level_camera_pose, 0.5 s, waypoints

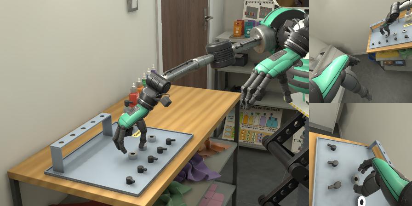R -90 589 1201, 0 100 0, -92 0 -38, 44, tips 15 17 124, 24 76 125, 6 76 126, -10 40 66, -21 39 60. L 272 362 980, 0 100 0, 99 0 16, 96, tips 15 12 123, 21 -106 124, 4 -106 125, -13 -107 122, -28 -104 102. Base. Camera 636, -1 34 94, 100 3 0
R477647550500600500408500462044t500500500i500500500m500500500r500500500l500500500 L568590495500600500599500516096t500500500i500500500m500500500r500500500l500500500 B500500500

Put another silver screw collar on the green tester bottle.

R478653550500600500407500462044i500501500r500500499
